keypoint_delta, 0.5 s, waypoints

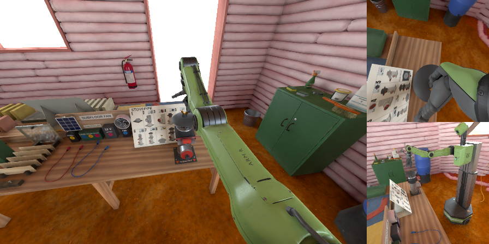R -11 328 623, -59 75 29, 74 65 -17, 38, tips 15 -13 123, 20 42 63, 5 40 64, -3 102 122. Base. Head -18 36. Camera 731, 0 59 81, 100 0 0

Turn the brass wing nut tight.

R510477506505491522495489525t500500500i500500500m500500500r484503498 B500500500
